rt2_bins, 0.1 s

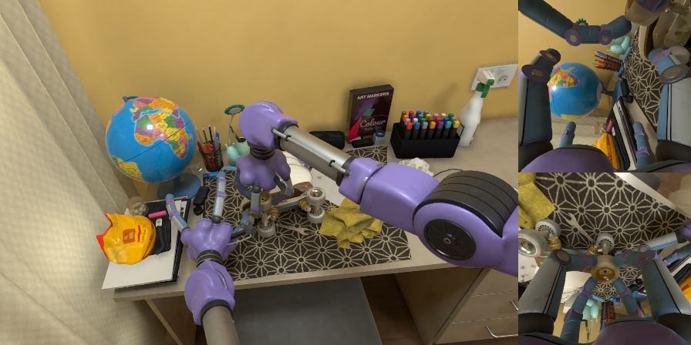R 822 -187 148, 15 0 -99, 79 60 12, 49, tips 0 -32 178, 34 1 178, 0 36 178, -35 1 178. L 903 -56 138, 88 -47 -11, -46 -75 -48, 195, tips 0 110 179, 110 0 179, 0 -110 179, -110 0 179. Camera 318 123 759, 64 -39 -66, -59 -80 -10

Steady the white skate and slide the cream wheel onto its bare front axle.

0 128 128 126 128 128 128 211 128 128 128 128 128 128 128 128 128 128 128 128 128 128 128 128 128 128 0 128 128 128 128 128 128 128 128 128 128 128 128
